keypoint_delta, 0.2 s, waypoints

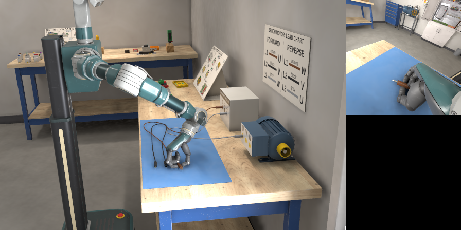R 1 684 1325, 11 93 -34, -95 -1 -33, 4, tips 18 33 106, 18 61 108, 7 43 74, -10 40 66, -21 39 60. Base. Camera 1502, -1 33 94, 100 4 0

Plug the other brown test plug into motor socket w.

R500503500495500498503500501t499503500i501495500m500500499r500500500l500500500 B500500500
